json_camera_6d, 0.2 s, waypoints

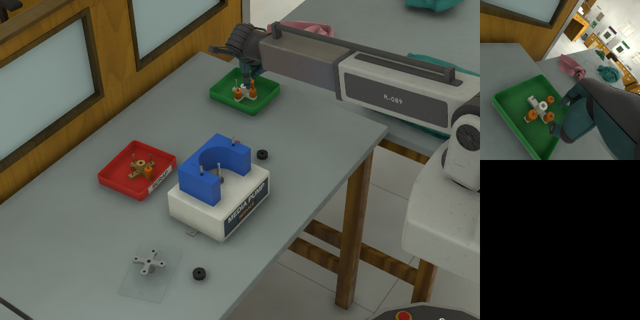R 31 -223 2120, 2 74 67, 33 -64 70, 13, tips 15 25 122, 15 71 123, 6 36 87, -8 31 78, -18 32 70. Base. Camera 1337, -2 -74 -67
{"arm": {"position": [0.031, -0.223, 2.120], "rotation": [-0.945, -0.204, 0.255, 0.326, -0.638, 0.698], "gripper": 0.013, "thumb": [0.015, 0.025, 0.122], "index": [0.015, 0.071, 0.123], "middle": [0.006, 0.036, 0.087], "ring": [-0.008, 0.031, 0.078], "little": [-0.018, 0.032, 0.070]}, "base": [0.000, 0.000, 0.000]}

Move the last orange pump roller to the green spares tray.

{"arm": {"position": [-0.015, -0.192, 2.074], "rotation": [-0.945, -0.204, 0.255, 0.326, -0.638, 0.697], "gripper": 0.004, "thumb": [0.015, 0.033, 0.120], "index": [0.015, 0.063, 0.122], "middle": [0.006, 0.035, 0.084], "ring": [-0.009, 0.030, 0.076], "little": [-0.017, 0.032, 0.069]}, "base": [0.001, 0.000, 0.000]}
